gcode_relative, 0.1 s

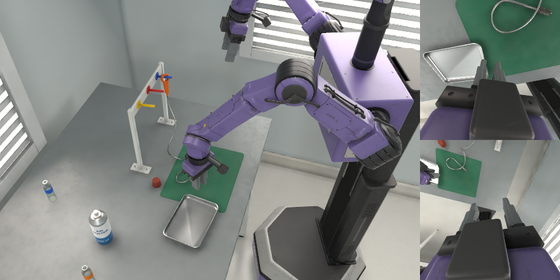R 416 -173 363, 20 2 -98, 7 -100 0, 56. L 528 131 77, 0 0 -100, -74 -67 0, 18. Base. Camera 551 924 1131, -5 -68 -73, -100 6 1

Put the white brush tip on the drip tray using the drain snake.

T2 G91 G1 X2.4 Y-4.6 Z2.6 A-0.1 B-0.1 C-4.1 S18.3
